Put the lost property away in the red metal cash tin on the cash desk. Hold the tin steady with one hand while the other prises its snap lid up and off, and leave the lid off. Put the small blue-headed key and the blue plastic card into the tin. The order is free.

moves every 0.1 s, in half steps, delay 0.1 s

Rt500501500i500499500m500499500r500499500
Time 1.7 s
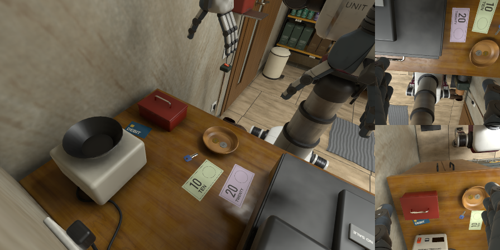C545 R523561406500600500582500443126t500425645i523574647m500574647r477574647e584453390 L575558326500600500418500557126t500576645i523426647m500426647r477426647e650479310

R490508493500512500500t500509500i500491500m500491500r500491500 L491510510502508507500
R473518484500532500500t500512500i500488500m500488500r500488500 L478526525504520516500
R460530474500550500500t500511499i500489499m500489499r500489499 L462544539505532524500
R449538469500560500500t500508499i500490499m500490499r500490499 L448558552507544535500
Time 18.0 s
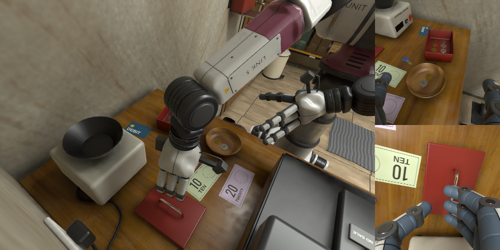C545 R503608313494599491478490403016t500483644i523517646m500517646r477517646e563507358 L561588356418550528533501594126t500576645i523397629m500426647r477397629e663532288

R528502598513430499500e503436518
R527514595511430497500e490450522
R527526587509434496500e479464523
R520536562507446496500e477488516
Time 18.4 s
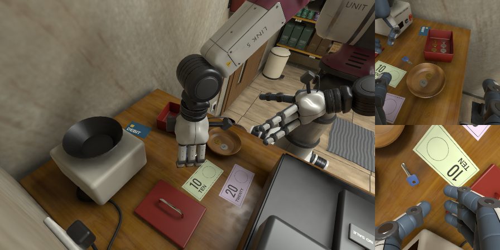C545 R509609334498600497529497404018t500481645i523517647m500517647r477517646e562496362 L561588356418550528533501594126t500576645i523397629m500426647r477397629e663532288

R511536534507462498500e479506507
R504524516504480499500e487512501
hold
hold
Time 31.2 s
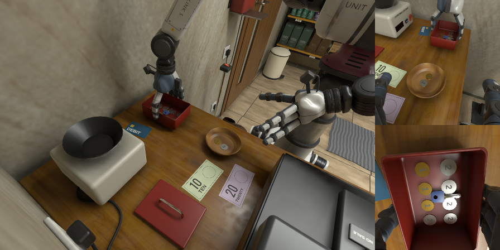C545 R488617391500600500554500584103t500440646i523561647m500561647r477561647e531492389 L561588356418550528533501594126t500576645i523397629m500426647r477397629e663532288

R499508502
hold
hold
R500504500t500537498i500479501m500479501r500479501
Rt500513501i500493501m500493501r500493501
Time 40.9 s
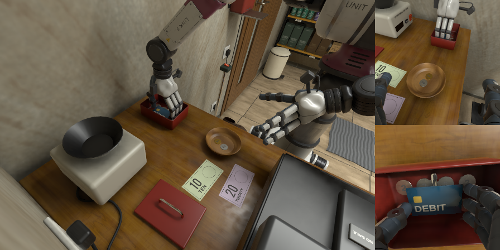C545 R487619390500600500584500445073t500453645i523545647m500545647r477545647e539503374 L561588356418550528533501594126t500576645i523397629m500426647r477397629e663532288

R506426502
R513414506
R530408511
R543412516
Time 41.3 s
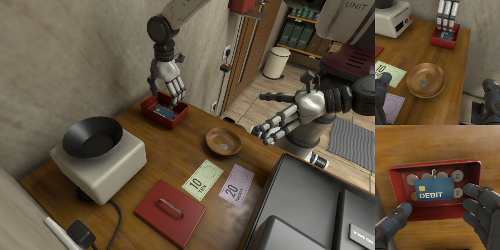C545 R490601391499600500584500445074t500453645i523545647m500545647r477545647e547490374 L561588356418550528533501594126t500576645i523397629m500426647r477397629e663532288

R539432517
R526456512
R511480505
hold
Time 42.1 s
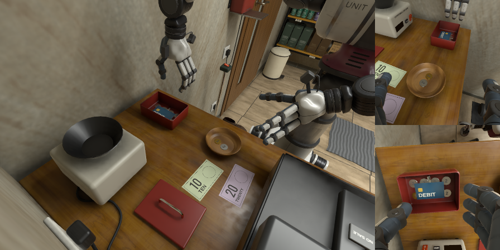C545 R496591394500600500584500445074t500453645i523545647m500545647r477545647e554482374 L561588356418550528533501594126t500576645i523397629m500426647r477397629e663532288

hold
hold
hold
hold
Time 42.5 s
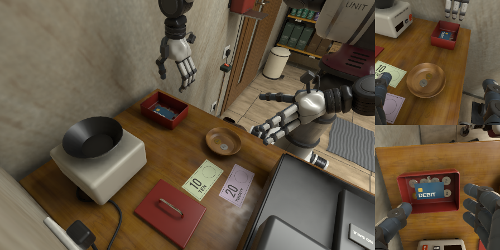C545 R496591394500600500584500445074t500453645i523545647m500545647r477545647e554482374 L561588356418550528533501594126t500576645i523397629m500426647r477397629e663532288

done
